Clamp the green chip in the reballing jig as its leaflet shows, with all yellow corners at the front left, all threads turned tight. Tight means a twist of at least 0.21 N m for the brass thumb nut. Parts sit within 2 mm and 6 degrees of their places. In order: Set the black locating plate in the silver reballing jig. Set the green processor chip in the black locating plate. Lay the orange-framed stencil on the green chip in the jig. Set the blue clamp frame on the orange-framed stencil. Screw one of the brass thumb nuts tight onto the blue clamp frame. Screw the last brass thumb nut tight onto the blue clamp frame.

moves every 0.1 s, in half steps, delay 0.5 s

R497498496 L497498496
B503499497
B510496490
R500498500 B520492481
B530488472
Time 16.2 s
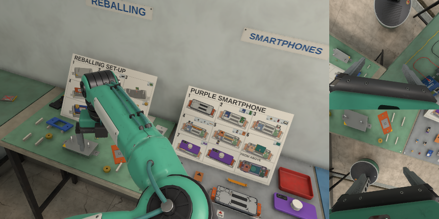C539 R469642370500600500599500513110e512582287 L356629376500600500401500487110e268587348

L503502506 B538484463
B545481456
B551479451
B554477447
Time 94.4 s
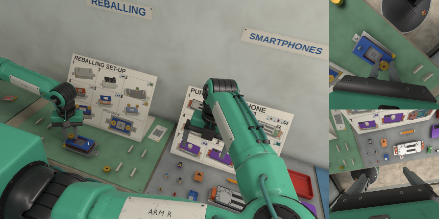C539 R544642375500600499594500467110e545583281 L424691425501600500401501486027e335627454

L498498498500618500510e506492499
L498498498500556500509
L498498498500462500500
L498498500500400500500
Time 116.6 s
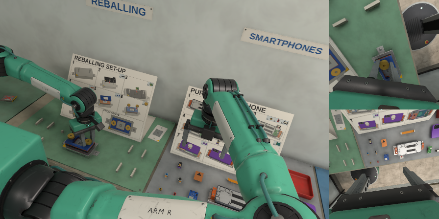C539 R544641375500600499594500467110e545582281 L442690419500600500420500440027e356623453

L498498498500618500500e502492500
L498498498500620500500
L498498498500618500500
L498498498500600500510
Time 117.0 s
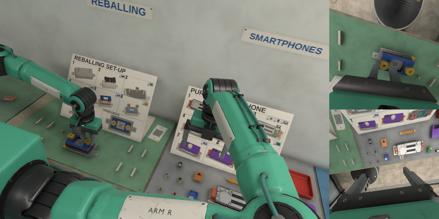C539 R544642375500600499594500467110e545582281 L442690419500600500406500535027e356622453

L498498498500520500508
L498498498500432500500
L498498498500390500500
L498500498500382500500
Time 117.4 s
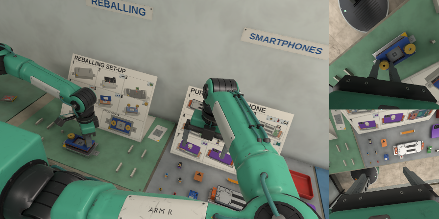C539 R544641375500600499594500467110e545582281 L443690419500600500469500595027e356621453

L498500498500382500500e500500500
L498498498502382500500
L498498498502382500500
L498498498500382500500
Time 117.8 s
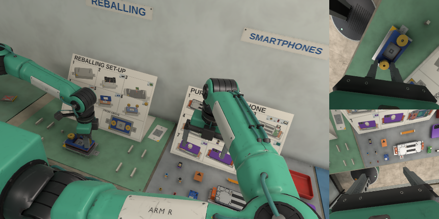C539 R544641375500600499594500467110e545582281 L443690419500600500485500599035e356622453

L496498501500380498500
L498498500502382498500
L498500498502382500500
L498500498500382500500e504502499
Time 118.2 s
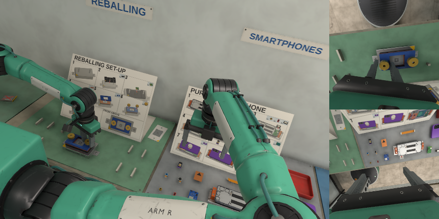C539 R544642375500600499594500467110e545582281 L443690419500600500414500550035e357622453

L498498498500382498500
L498498498502382498500
L498498498500382500500
L498498500500382500500
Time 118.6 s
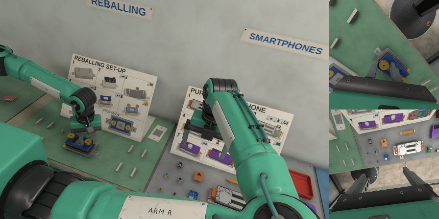C539 R544641375500600499594500467110e545582281 L443690419500600500406500465035e356623453

L498498500502382500500
L498498498502382500500
L498498498500384500500e502502500
L496498499500382500500
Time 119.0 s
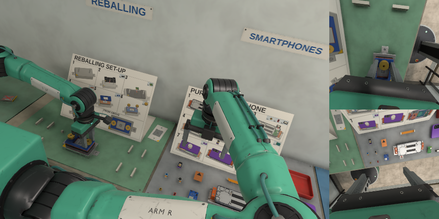C539 R544641375500600499594500467110e545582281 L443690419500600500469500405035e356624453

L496498499502382500500
L498500498502382500500
L498500498502380500500
L498498498500380500500
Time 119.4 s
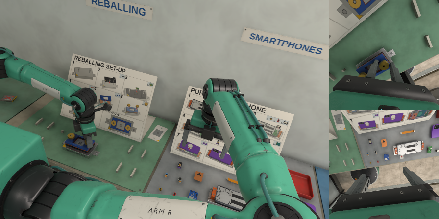C539 R544641375500600499594500467110e545582281 L443690419500600500544500410035e356626453

L498498498500382498500
L498498500502390500500e502504500
L498498500502432500500
L498498498500476500500
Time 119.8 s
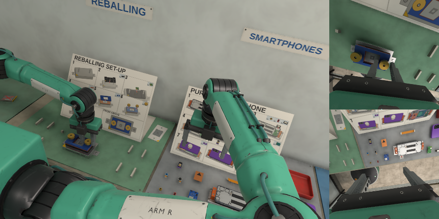C539 R544641375500600499594500467110e545582281 L442690419500600500599500489035e356627453

hold
hold
L498498498500552500481
L498498498500600500500
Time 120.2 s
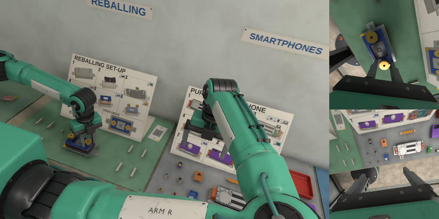C539 R544641375500600499594500467110e545582281 L442690419500600500572500569035e356628453

L498498498500618500500
L498498498500618500500
L498498498498620500500e504490499
L498498498498618500500
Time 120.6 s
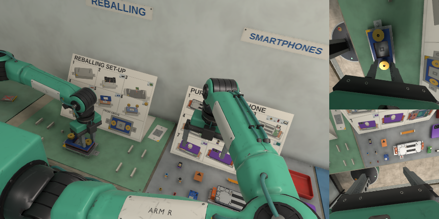C539 R544641375500600499594500467110e545582281 L442690419500600500564500577035e356628453

L500498498500616500500
L500498498500618500500
L500498498500618500500
L500498498500618500500
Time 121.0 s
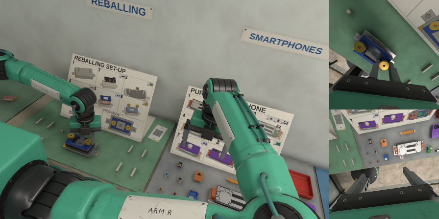C539 R544641375500600499594500467110e545582281 L442690419500600500600500506027e356627453

L500498498500618500500
L500498498498620500500e506488499
L500498498498618500500
L500498498500618500500
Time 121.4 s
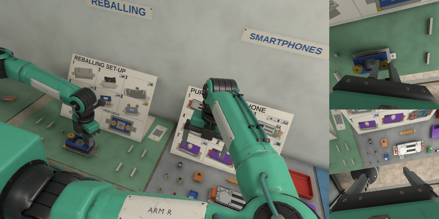C539 R544641375500600499594500467110e545582281 L442690419500600500575500434027e356626453

L500498498500618500500
L500498498498618500500
L500498498498618500500
L500498498498620500500
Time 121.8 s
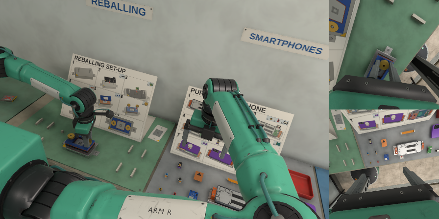C539 R544641375500600499594500467110e545582281 L442690419500600500484500401027e356624453

L500498498500618500500
L500498498500618500500e502494500
L500498498500618500500
L498498498500618500500
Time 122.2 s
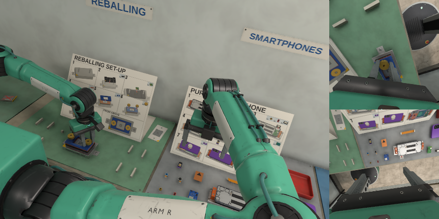C539 R544641375500600499594500467110e545582281 L442690419500600500420500440027e356623453

L498498498500618502500
L498498498500618502500
L498498498500618500500
L498498498500602500510e502494500
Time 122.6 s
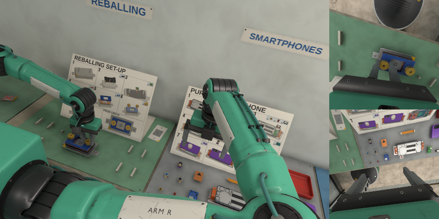C539 R544641375500600499594500467110e545582281 L442691419500600500407500536027e356622453

L498498498500518500509
L498498498500432500500
L498500498500390500500
L498500500500382500500
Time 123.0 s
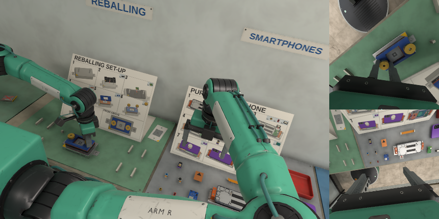C539 R544641375500600499594500467110e545582281 L442691419500600500469500595027e356622453

L498498498500380500500
L498498498502380500500e502500500
L498498498502382500500
L498498498500382498500
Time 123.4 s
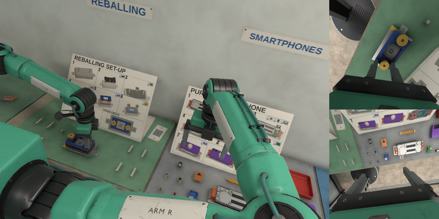C539 R544641375500600499594500467110e545582281 L443691419500600500496500600036e357621453

L498498498500382498500
L496500499500380500500
L498500500502382500500
L498498500502382500500e504500499
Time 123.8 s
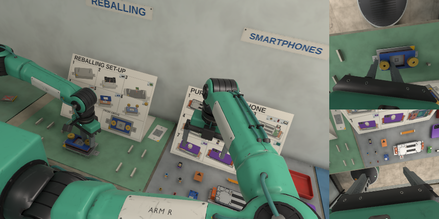C539 R544642375500600499594500467110e545582281 L443691419500600500420500560036e357622453

L498498498500382500500
L498498498500382498500
L498500498502382498500
L498498498502380500500
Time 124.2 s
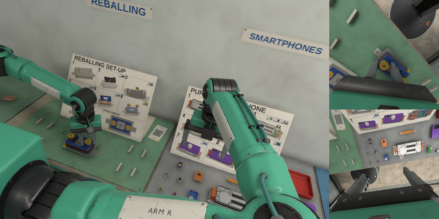C539 R544641375500600499594500467110e545582281 L442691419500600500406500465036e356624453

L498498498500380500500
L498498498500382500500e502500500
L498498500502382500500
L498498500502382500500
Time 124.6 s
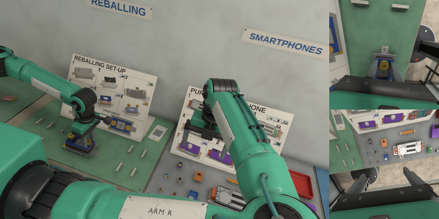C539 R544642375500600499594500467110e545582281 L443691419500600500468500405036e356624453

L498498498500384500500
L498498498500382500500
L498500498502382500500
L498500498502382500500
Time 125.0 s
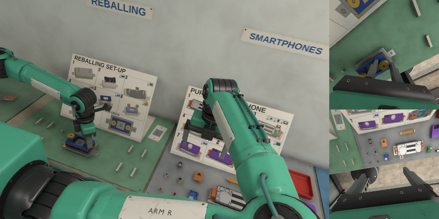C539 R544641375500600499594500467110e545582281 L443691419500600500554500416036e356625453

L498498498500382500500
L496498499500390500500
L496498499500430500500
hold
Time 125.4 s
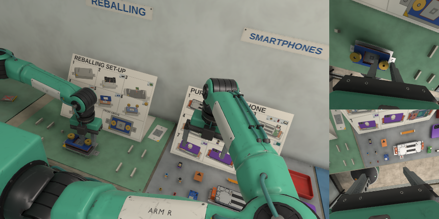C539 R544641375500600499594500467110e545582281 L443691419500600500599500489036e356627453

hold
hold
L498498498500550500481
L498498498500598500500e506490499
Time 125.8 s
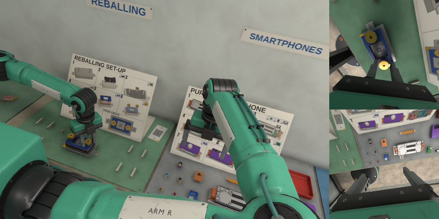C539 R544641375500600499594500467110e545582281 L443691419500600500573500569036e356629453

L498498500500616498500
L498498498500618498500
L498498498500618500500
L500498498500620500500e508490499
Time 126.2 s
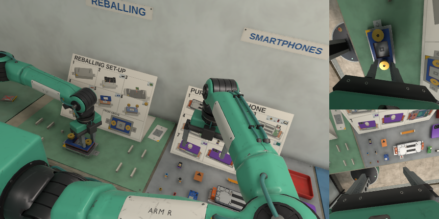C539 R544641375500600499594500467110e545582281 L442691419500600500565500576036e356629453

L500498500500618500500
L500498500500616500500
L500498498500618500500
L500498498500618500500
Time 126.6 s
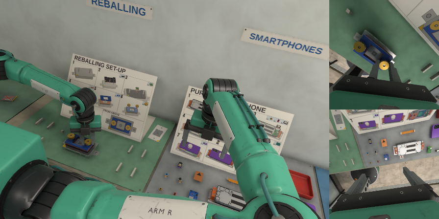C539 R544641375500600499594500467110e545582281 L442691419500600500600500506027e356627453

L500498498500618500500e504492499
L500498498500620500500
L500498498500618500500
L500498498498616500500
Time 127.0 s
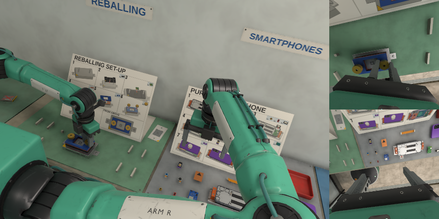C539 R544641375500600499594500467110e545582281 L442691419500600500568500426027e356626453

L500498498498616500500
L500498498498618500500e502494502
L500498498498620500500
L500498498500618500500
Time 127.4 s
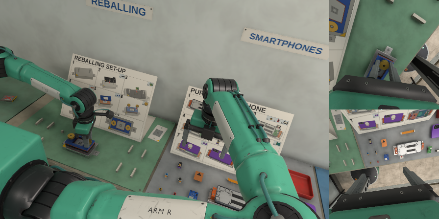C539 R544641375500600499594500467110e545582281 L442691419500600500484500401027e356624453

L500498498500618500500
L500498498498618500500
L500498498498618500500e502490500
L500498498500618500500
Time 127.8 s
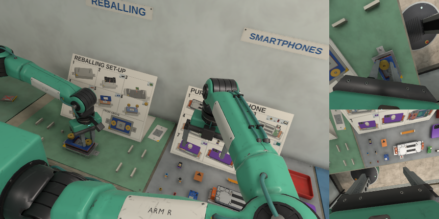C539 R544641375500600499594500467110e545582281 L442691419500600500414500449027e356623453

L500498498500618500500
L500498498500618500500
L500498498500616500500
L498498498500602500510
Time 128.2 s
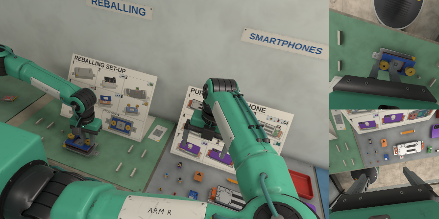C539 R544641375500600499594500467110e545582281 L442691419500600501403500525027e356623453

L498498498500520500508
L498498498500432500500
L498500498500388500500
L498498498500382500500e502500500
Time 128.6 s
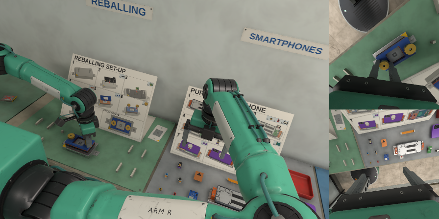C539 R544641375500600499594500467110e545582281 L443691419500600500468500595027e357621453

L498498498502382500500
L498498498502382498500
L498498498500382498500
L498498500500382500500
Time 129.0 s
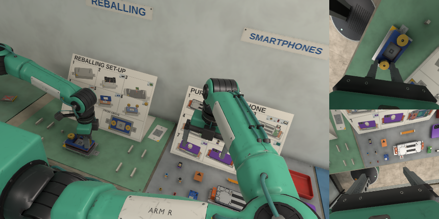C539 R544642375500600499594500467110e545582281 L443691419500600500496500600035e357622453

L498500500500382500500
L498500498502382500500
L498498498502382500500e500500502
L498498498502382498500
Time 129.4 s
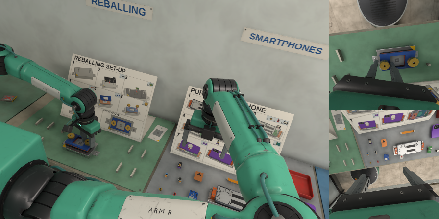C539 R544641375500600499594500467110e545582281 L443691419500600500420499560035e357622453

L498498498500382498500
L496498499500382498500
L496498501500382500500
L498498498502382500500
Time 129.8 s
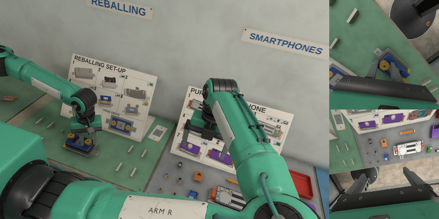C539 R544641375500600499594500467110e545582281 L443691419500600500407500464035e357624453

L500498498502382500500e504504499
L498498498500382500500
L498500498500382500500
L498500498502382500500
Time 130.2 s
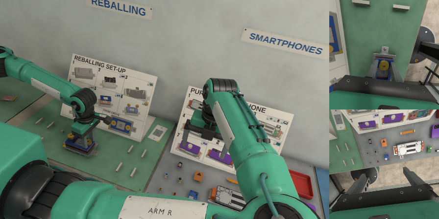C539 R544641375500600499594500467110e545582281 L443691419500600500459500409035e356624453

L498498498502382500500e504500499
L498498498500382498500
L498498498500382498500
L496500499500380500500
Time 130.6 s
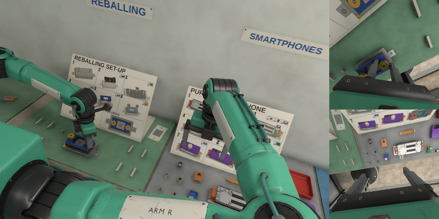C539 R544641375500600499594500467110e545582281 L443691419500600500554500416035e356626453

L498498500502382500500
L498498500502390500500
L498498498500430500500
hold
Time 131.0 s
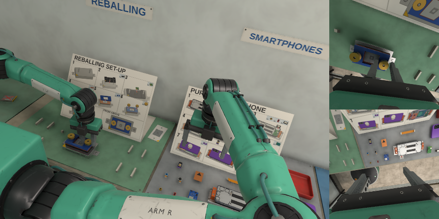C539 R544642375500600499594500467110e545582281 L443691419500600500599500489035e356627453

L498498498500496500500
hold
hold
L498498498500550500481
